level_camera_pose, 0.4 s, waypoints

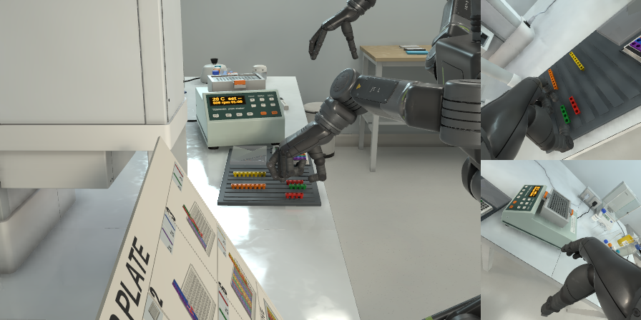R 266 220 1630, 0 100 0, -100 0 4, 96, tips 15 -12 123, 21 106 124, 4 106 125, -13 107 122, -28 104 102. L 111 408 1086, 0 100 0, 100 0 -5, 28, tips 16 -17 106, 16 -77 108, 6 -43 74, -9 -40 66, -22 -39 59. Base. Camera 1280, 0 31 95, 100 1 0
R567555657500600500400500504096t500500500i500500500m500500500r500500500l500500500 L528602522500600500600500495028t500500500i500500500m500500500r500500500l500500500 B500500500

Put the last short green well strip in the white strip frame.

L528606522500600500600500495028t500501500i500501499l500500499
